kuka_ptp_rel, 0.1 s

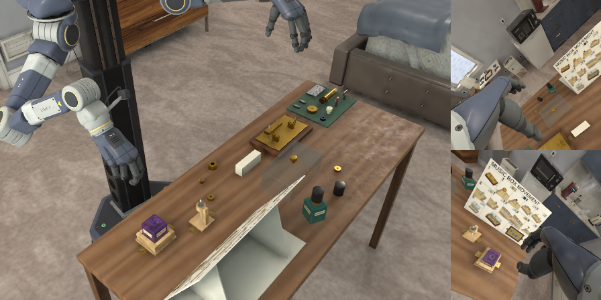R joints 61 56 -64 105 48 -85 16, 512 -263 293, 0 0 -100, 99 17 0, 27, tips 15 26 124, 24 68 125, 6 67 125, -10 40 66, -21 40 59. L joints 51 97 -52 89 73 -98 34, 534 256 513, 0 0 -100, -100 0 0, 96, tips 15 12 123, 21 -106 124, 4 -106 125, -13 -107 122, -28 -104 102. Torso joints 676. Base. Camera 1295 -602 1091, -57 49 -66, 65 76 0

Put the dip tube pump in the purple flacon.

R: PTP_REL {A1 -2.35, A2 -1.10, A3 -1.83, A4 -0.76, A5 -2.37, A6 1.56, A7 1.56}
R: GRIP(27.5)
L: PTP_REL {A1 0.03, A2 -0.07, A3 -0.04, A4 0.08, A5 -0.04, A6 0.04, A7 0.02}
